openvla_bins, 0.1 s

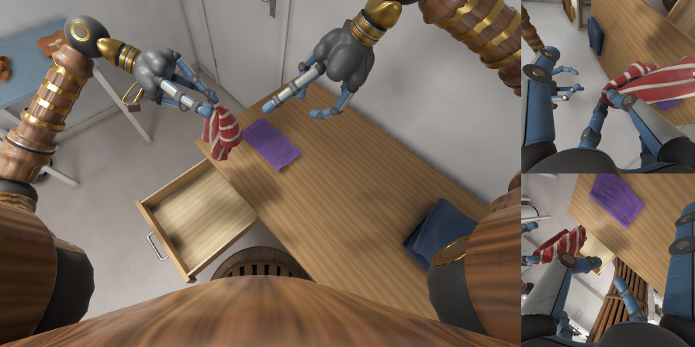R 123 -180 560, -37 43 82, 50 84 -22, 40, tips 0 -30 179, 143 0 160, 0 30 179, -145 0 158. L -138 -192 589, 85 38 36, -51 78 36, 0, tips 0 10 182, 115 0 177, 0 -9 184, -115 0 177. Base. Head 0 63. Camera 1592, 0 -45 -89

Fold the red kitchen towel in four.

130 129 128 128 126 133 62 128 125 128 128 128 128 128 131 128 128 128 128 128 127 127 137 126 134 0 128 128 128 128 128 128 128 128 128 128 128 128 128 128 128 128 128
